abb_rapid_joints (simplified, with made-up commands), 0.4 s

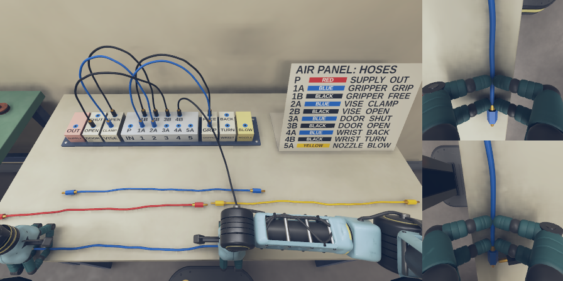R joints 28 31 -86 122 30 -92 87, 220 -48 -8, 0 1 -100, 100 1 0, 0, tips 19 -8 109, 19 8 109, -19 9 108, -19 -9 108. L joints 21 103 -81 116 70 -32 27, 212 466 -8, 0 0 -100, -100 -1 0, 0, tips 19 8 109, 19 -8 108, -19 -10 108, -19 9 108. Torso joints 753. Base. Head 0 54. Camera 124 1 643, 58 0 -81, 0 -100 0
T_ROB_R: MoveAbsJ [28.5,31.4,-85.9,122.2,30.4,-91.9,87.0], v10, fine, tool0;
T_ROB_R: g_MoveTo 0.0;
T_ROB_R: Set_thumb [18.6,-7.6,108.7];
T_ROB_R: Set_index [18.6,8.3,108.7];
T_ROB_R: Set_middle [-18.6,9.5,108.4];
T_ROB_R: Set_ring [-18.6,-9.2,108.3];
T_ROB_L: MoveAbsJ [20.9,103.0,-80.7,116.4,69.8,-32.1,26.5], v10, fine, tool0;
T_ROB_L: g_MoveTo 0.0;
T_ROB_L: Set_thumb [18.6,7.5,108.6];
T_ROB_L: Set_index [18.6,-8.5,108.4];
T_ROB_L: Set_middle [-18.6,-9.7,108.4];
T_ROB_L: Set_ring [-18.6,8.8,108.4];
Set_torso [753.2];
Set_base [0.0,0.0,0.0];
Set_head [0.0,54.4];

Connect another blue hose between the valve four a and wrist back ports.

T_ROB_R: MoveAbsJ [30.2,31.1,-82.7,129.1,34.2,-99.3,88.8], v100, fine, tool0;
T_ROB_R: g_MoveTo 0.5;
T_ROB_R: Set_thumb [18.6,-4.6,106.7];
T_ROB_R: Set_index [18.6,3.3,105.7];
T_ROB_R: Set_middle [-18.6,4.5,105.6];
T_ROB_R: Set_ring [-18.6,-4.2,105.5];
T_ROB_L: MoveAbsJ [22.3,111.5,-78.0,123.4,76.1,-34.4,22.5], v100, fine, tool0;
T_ROB_L: Set_thumb [18.6,4.5,106.7];
T_ROB_L: Set_index [18.6,-3.5,105.4];
T_ROB_L: Set_middle [-18.6,-4.7,105.8];
T_ROB_L: Set_ring [-18.6,3.8,105.7];
Set_base [-0.1,-0.1,0.0];
